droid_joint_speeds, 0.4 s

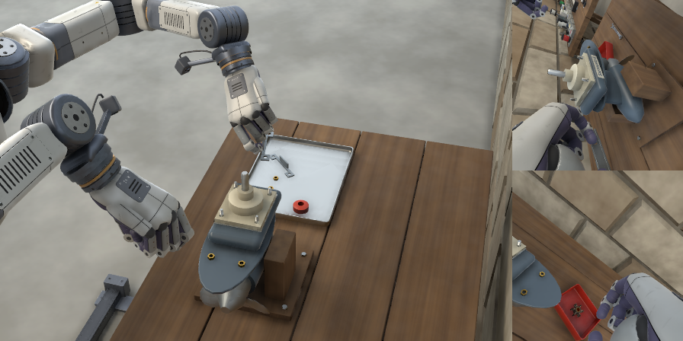R joints 126 39 -100 125 -97 85 -89, 462 -103 289, 0 0 -100, 100 -10 0, 7, tips 17 31 106, 18 63 108, 6 43 74, -10 40 67, -21 39 59. L joints 75 72 -64 111 101 -58 -57, 539 268 211, 48 5 -88, -10 99 1, 19, tips 17 -23 107, 18 -69 108, 6 -45 63, -10 -43 56, -22 -42 51. Torso joints 603. Base. Camera 767 -799 1012, -18 76 -62, 98 20 -3

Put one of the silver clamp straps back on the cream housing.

[0.00, 0.00, 0.00, 0.00, 0.00, 0.00, 0.00, 0.93, 0.000, 0.000, 0.000, 0.000, 0.000, 0.000, 0.000, 0.000, 0.000, 0.000, 0.000, 0.000, 0.000, 0.000, 0.000, 0.26, -0.37, 0.08, 0.10, 0.09, -0.28, 0.17, 0.96, 0.000, 0.000, 0.000, 0.000, 0.000, 0.000, 0.000, 0.000, 0.000, 0.000, 0.000, 0.000, 0.000, 0.000, 0.000, -0.002, 0.000, 0.000, 0.000]
